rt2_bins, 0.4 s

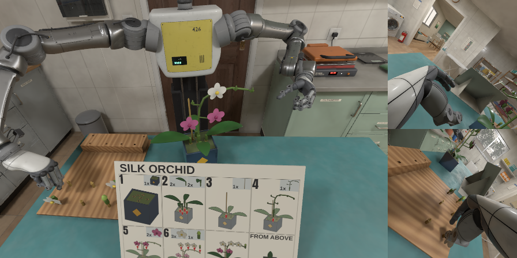R 615 -491 73, 17 -1 -99, 15 99 1, 8, tips 16 33 134, 17 68 135, 7 47 80, -11 43 72. L 423 351 201, 34 -90 -26, -93 -36 0, 61, tips 12 -12 134, 25 -90 135, 6 -89 135, -11 -44 71. Base. Camera 1025 -40 593, -78 4 -63, 8 100 -5

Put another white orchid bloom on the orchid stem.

0 129 127 126 128 128 128 233 128 128 128 128 128 128 128 128 128 128 128 128 128 128 128 128 128 128 104 128 128 128 128 128 128 128 128 128 128 128 128 128 128 128
